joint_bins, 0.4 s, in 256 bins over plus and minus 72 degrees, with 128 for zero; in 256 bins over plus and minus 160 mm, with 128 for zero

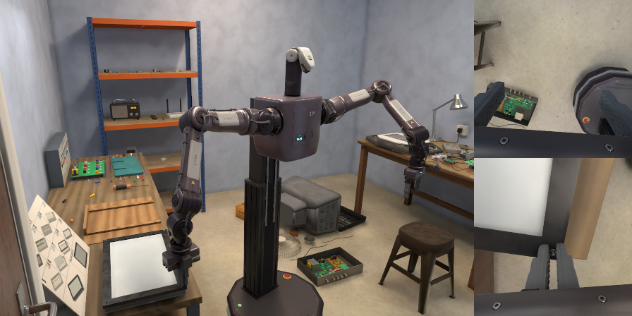R joints 13 101 -72 77 -33 22 86, 203 -682 811, 0 0 -100, 10 99 0, 8. L joints -49 122 13 95 -48 16 119, 439 455 897, 0 0 -100, 0 -100 0, 110. Torso joints 762. Base. Camera 1034 -1161 1525, -73 62 -29, 65 76 0

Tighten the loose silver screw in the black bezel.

133 127 125 127 126 128 159 0 128 128 128 128 128 128 128 255 128 128 128 128
